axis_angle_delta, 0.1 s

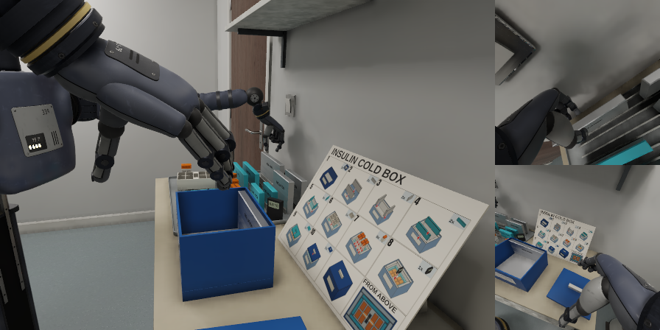R 597 -382 344, -15 37 -92, 93 38 0, 96, tips 15 -12 123, 21 106 124, 4 106 125, -13 107 122, -28 104 102. L 667 557 160, -12 -5 -99, -91 -39 13, 18, tips 15 -24 124, 15 -69 125, 7 -43 74, -10 -40 66, -22 -39 59. Base. Camera 723 -671 435, -12 95 -27, 99 13 2

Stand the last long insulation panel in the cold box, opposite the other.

right position: 0.0 0.0 0.0; thumb: 0.0 0.0 0.0; index: 0.0 0.0 0.0
left position: 0.1 1.1 -1.2; rotation: 0.86 0.39 0.32 0.3; gripper: 1.7; thumb: 0.0 0.0 0.0; index: 0.0 0.0 0.0; middle: 0.0 0.0 0.0; ring: 0.0 0.0 0.0; little: 0.0 0.0 0.0
base: 0.0 0.0 0.0
